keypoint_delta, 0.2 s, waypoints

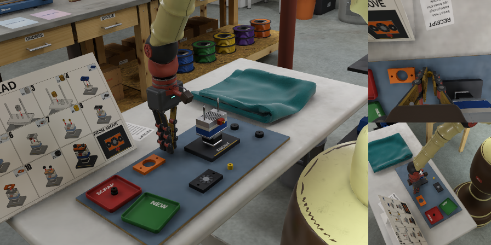R -73 594 992, 0 100 0, 68 0 74, 12. Camera 631, -3 47 88, 100 6 0

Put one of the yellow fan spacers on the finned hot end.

R501478500503501503496501496
